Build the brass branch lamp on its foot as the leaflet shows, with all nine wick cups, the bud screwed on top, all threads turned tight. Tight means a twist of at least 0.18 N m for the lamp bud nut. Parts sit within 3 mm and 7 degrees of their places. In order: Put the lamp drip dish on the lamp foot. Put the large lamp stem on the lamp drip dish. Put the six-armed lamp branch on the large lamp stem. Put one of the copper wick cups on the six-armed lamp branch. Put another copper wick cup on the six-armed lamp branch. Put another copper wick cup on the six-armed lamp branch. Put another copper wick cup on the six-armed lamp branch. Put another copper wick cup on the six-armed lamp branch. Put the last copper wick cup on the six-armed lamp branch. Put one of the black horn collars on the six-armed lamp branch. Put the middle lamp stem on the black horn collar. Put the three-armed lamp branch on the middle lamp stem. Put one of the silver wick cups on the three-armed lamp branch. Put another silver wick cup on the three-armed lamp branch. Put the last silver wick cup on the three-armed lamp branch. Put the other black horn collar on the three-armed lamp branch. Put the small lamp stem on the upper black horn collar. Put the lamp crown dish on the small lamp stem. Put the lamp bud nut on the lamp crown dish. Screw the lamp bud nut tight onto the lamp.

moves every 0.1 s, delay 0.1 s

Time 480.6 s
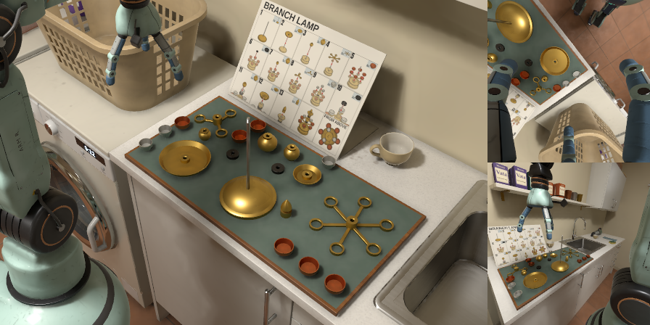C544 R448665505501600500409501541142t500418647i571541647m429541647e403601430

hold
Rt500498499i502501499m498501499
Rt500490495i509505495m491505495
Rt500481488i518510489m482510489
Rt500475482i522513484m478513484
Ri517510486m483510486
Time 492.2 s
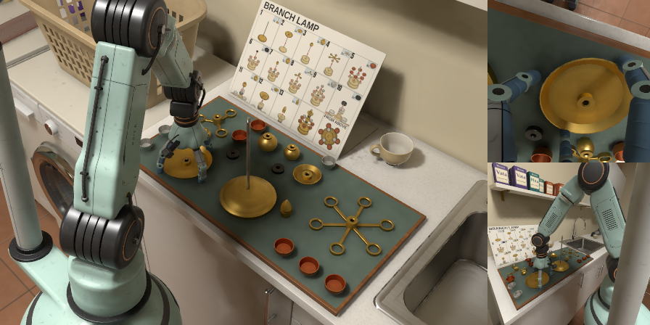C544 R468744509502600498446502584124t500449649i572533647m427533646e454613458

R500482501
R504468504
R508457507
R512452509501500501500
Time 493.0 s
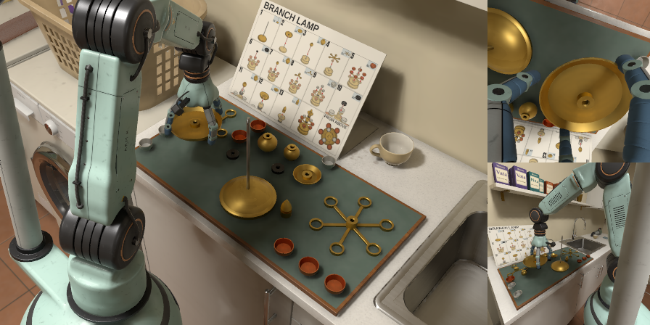C544 R478711514500600500446500584124t500449649i572533647m428533646e451606442

R529457490501500501500
R531461484501500501500
R533464480
R534466478502500500500
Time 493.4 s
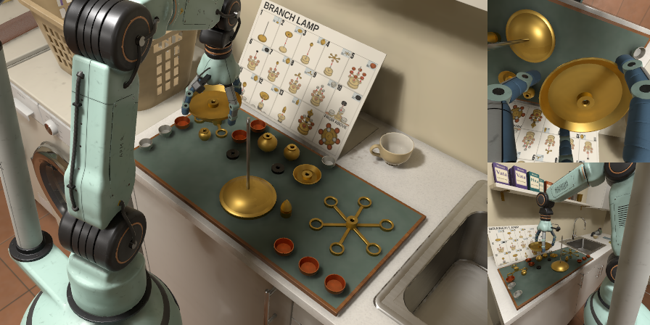C544 R489695509499600501446499584124t500449649i572533647m428533646e451605436

R535467478
R534468478501500500500
R532471479501500501500
R525476484
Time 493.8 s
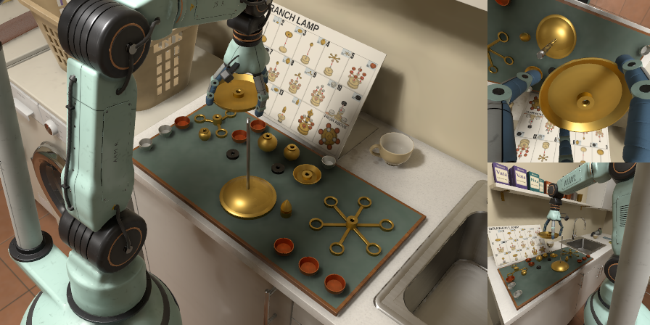C544 R506679497498600503446496584124t500449649i572533647m428533646e450603431

R517483489
R508491494
R502497498
hold
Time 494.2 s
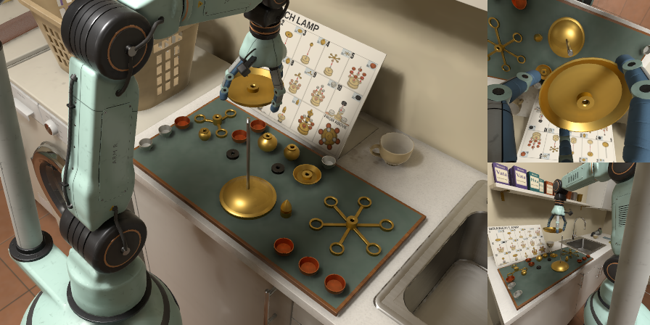C544 R511675494498600503446496584124t500449649i572533647m428532647e451603431

hold
hold
hold
hold
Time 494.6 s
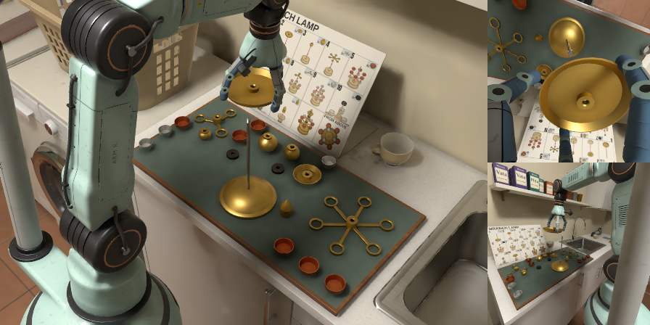C544 R511675494498600503446496584124t500449649i572533647m428532646e451603431

R499500495
R498501488
R496501481
R495501476500500499500
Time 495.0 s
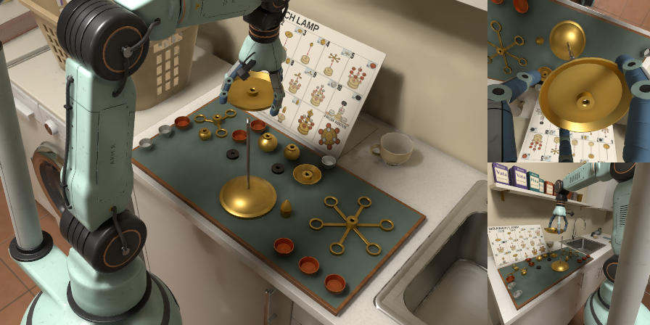C544 R510676491498600503446496584124t500449649i572533647m428532646e450603429

R495503473
R495504473499500499500
R496507480
R497509490
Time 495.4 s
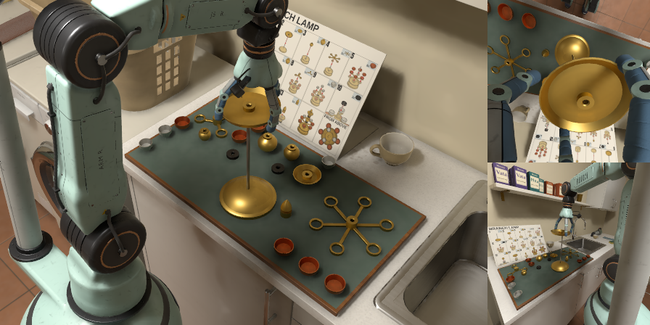C544 R508678479500600502446498584123t500449649i572532647m428532647e442601422

R499509497
R500507499
R500506499
R500505500
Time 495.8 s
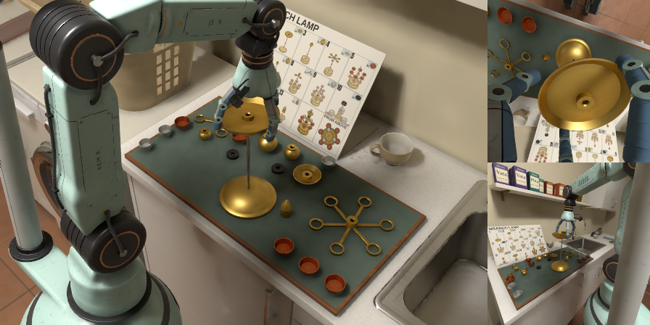C544 R508682478500600502446498584123t500449649i572532647m428532646e442601422

R500502501
hold
hold
hold
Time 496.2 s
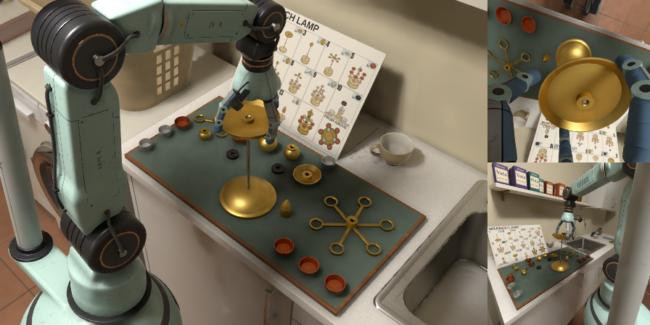C544 R508683478500600502446498584123t500449649i572532647m428532647e443601422

hold
R500506499503501501500
R500514499505501503500
R500523499507500505500m524496505
R500529499510500506500
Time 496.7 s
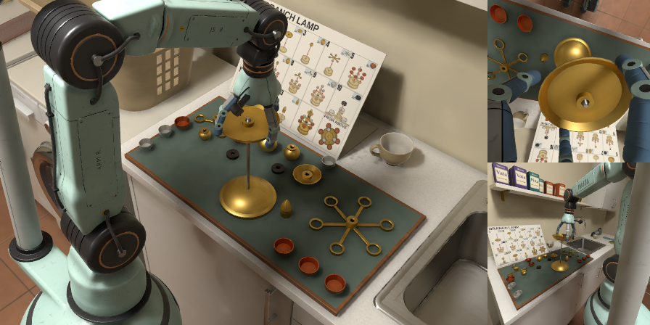C544 R508687478498600505447494584123t500449649i572532647m428532647e443601422

R500533499511500507500
R501534499510500506500
R500537499
R499539499502500501500
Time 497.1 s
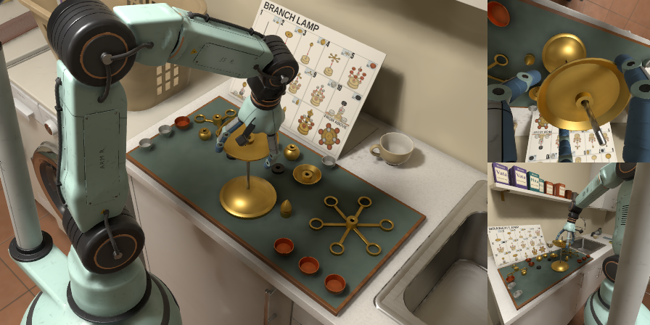C544 R508701478488597520448477582123t500449649i572531647m428531647e448602426

R499541500
R500541500
R500540499
R499538499
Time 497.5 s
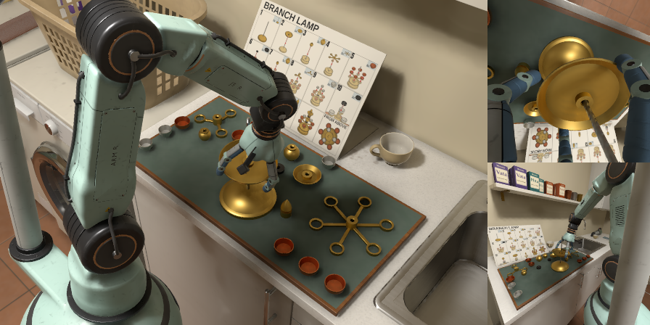C544 R508722478487597521448475582123t500449649i572531647m428531647e459605432

R499533499
R500526499
R499517499
R499509500i478494505m523494505
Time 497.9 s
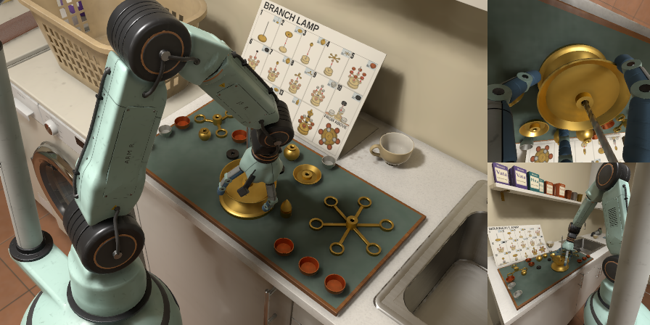C544 R508734478487597522448475582123t500449649i572531647m427531646e466608436

Rt500490500i485498504m516498504
Rt500476498i499506500m502506500
R500498499500500500500t500461492i508512495m493512495
Ri509513493m492513494
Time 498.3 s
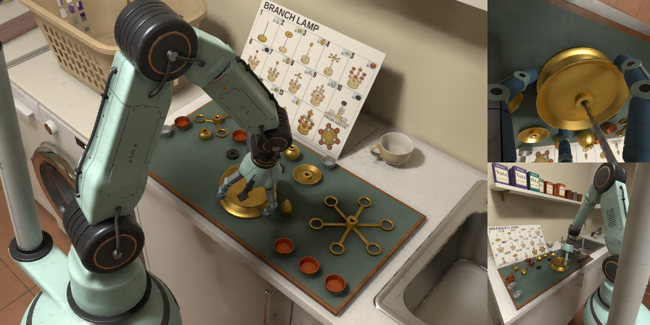C544 R508737478487597521448475582135t500433649i573533646m426533646e467609437

Ri508512493m492513493
Rt500496498i504506497m497507497
Rt500498499m500503499
hold
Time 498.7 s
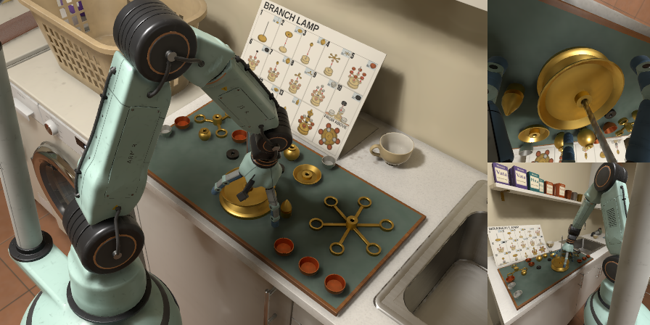C544 R508737478487597521448475582142t500409641i580547640m419547640e467609437

Rm501499501
R501498500i499499500
R503491496
R506482492t500508505i493496505m505496504
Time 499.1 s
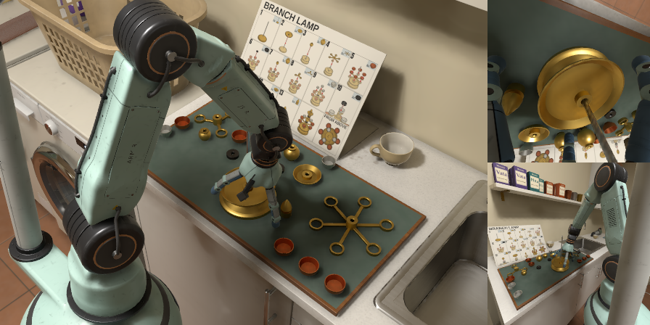C544 R508736478487597522448475582142t500407641i580546641m420547641e467609437

R513472491499501500500t500513506i490494506m511493506
R521466492498502500500t500513505m511493505
R530465497497502499500t500509502i489494503m510494503
R536467503497503499500i490494501m511494501
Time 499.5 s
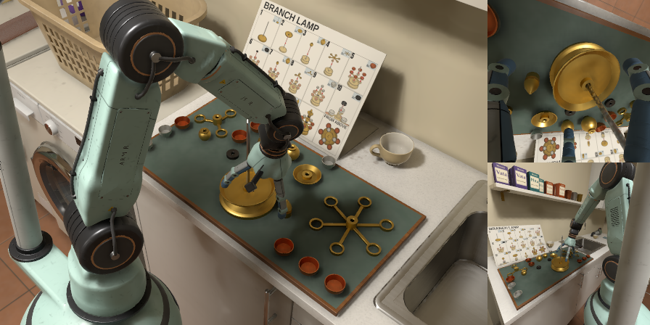C544 R515723474488597520449477583142t500420646i571541646m430540646e462606433

R538468506497504499500t500502500i489494500m511494500
R537469508496504499500t500503500i490494500m511494500
R536471512496504499500t500509500i490494500m510494500
R532476520497504498500t500510500i490494500m511494500
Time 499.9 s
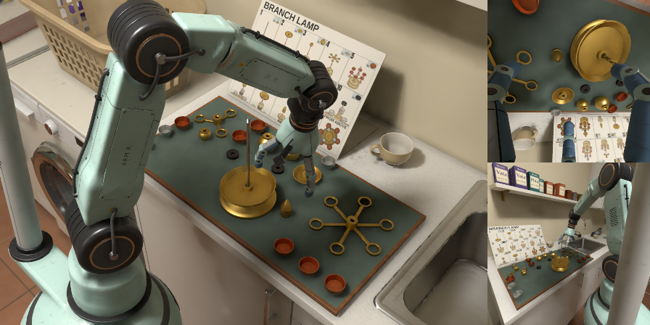C544 R530710476490598516453482587125t500424647i559534647m442534646e466608434

R517491531497504498500t500510500i490494500m511494500
R499508541497504499500t500509500i490494500m511494500
R487519543497504498500t500509500i490494500m511494500
R481523540497504498500t500509500i490494500m510494500
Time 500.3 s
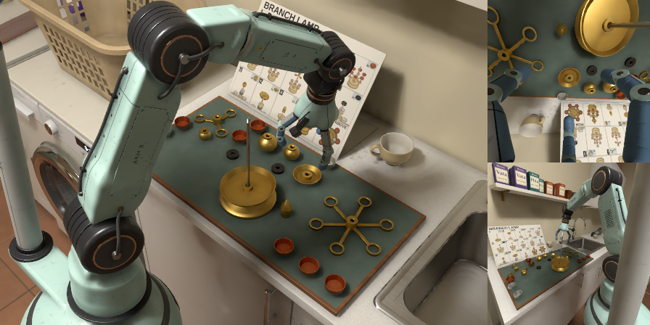C544 R537706488493599511459487590099t500436647i548527647m454527646e472612440

R479524538497504498500t500509500i491495500m504497500
R479525538497504498500t500510500i496498500m504497500
R480525539497504499500t500510500i497498500
R480524538497504499500t500510500m502499500
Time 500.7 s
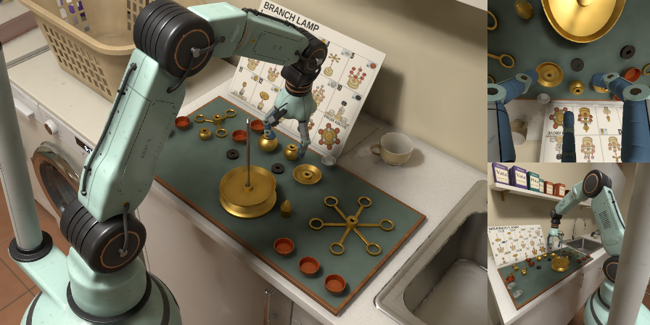C544 R529717506497600506464494593077t500447647i538521647m462522647e473616450

R480524538497504498500t500502499i494497499m505497499
R480523535498503498500t500507499i488493498m512493498
R484519529499503499500t500503500i497498500m503498500
R490513520499502499500t500511499i492496498m508496498
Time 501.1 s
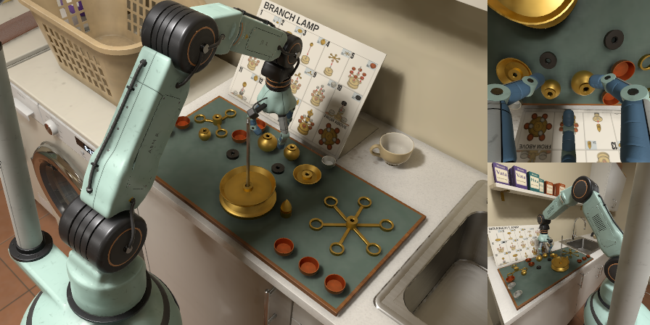C544 R520727522499600501469499595064t500455646i533519646m467519646e474622462

R495507510t500501500i507504501m493504501
R498502503
Rt500496501
hold
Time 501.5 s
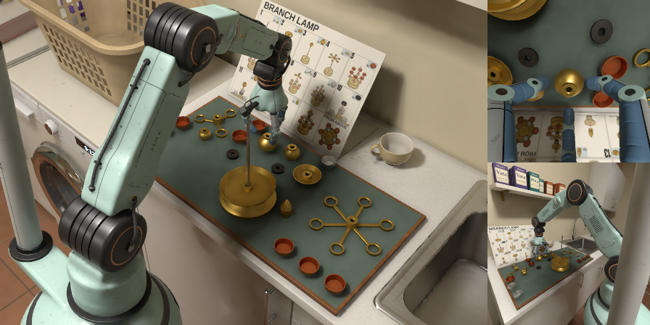C544 R517731528500600500471500596060t500461646i533519646m468519646e473625466

hold
hold
R499507501
R498515502
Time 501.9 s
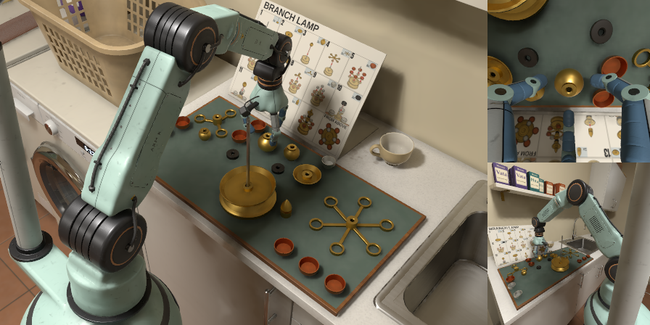C544 R517731528500600500471500596067t500458647i536521647m464521646e473625466

R499519501
R500519500
R500515500
R500510500
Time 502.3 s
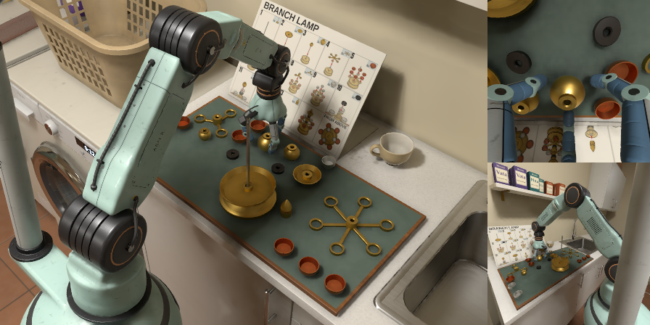C544 R517740528500600500471500596067t500458647i536521647m464521646e475629469

hold
R500501500
hold
Rt500512500i490494500m510494500
hold
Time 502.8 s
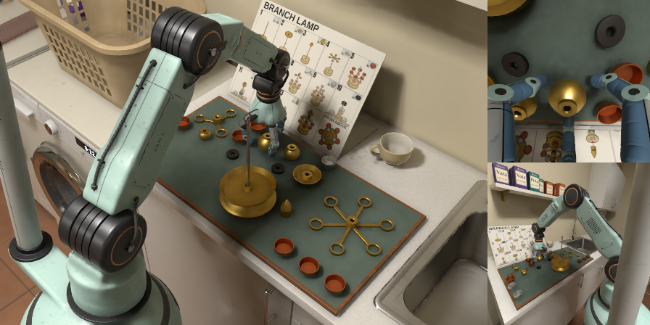C544 R517741528500600500471500596066t500459647i536521647m464520646e476629469

Rt500513500i489494500m510494500
Rt500502499i498499499m502499499
Rt500505498i496498498m506496498
Rt500508496i491495496m511492495
Rt500511496i489493495m513491495
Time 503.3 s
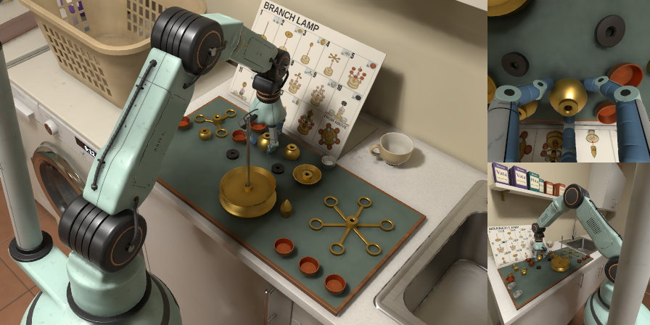C544 R517741528500600500471500596047t500468647i527515646m472517646e476629469

Rt500512496i488493496m514490495
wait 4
R501499500
hold
hold
hold
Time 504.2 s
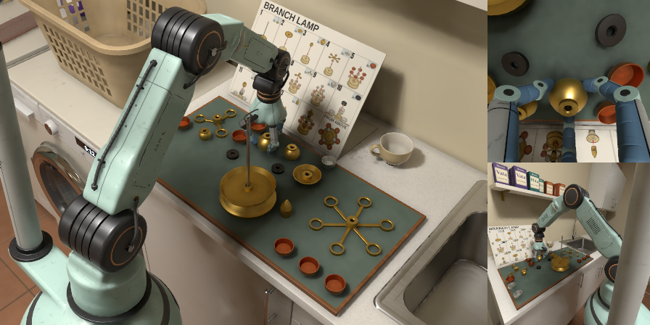C544 R517741528500600500471500596045t500469646i526515646m473516646e476629469

R500491500
R499481499
R497468492
R495459485m513489495
